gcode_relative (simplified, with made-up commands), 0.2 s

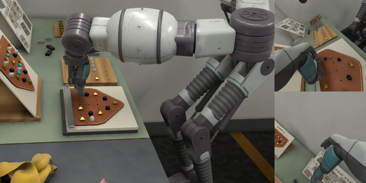R 773 -186 1200, 0 0 -100, 100 0 0, 119, tips 21 -14 152, 30 130 154, 6 130 155. L 716 290 825, 1 4 -100, 10 99 4, 0, tips 24 -43 133, 27 -70 136, 9 -55 79. Camera 1036 1355 1357, -40 -81 -42, -91 41 8

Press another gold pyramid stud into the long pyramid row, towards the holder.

T1 G91 G1 X0.1 Y0.0 Z0.0
T2 G91 G1 X0.3 Y0.0 Z-1.4 A0.0 B0.0 C0.0 S0.3
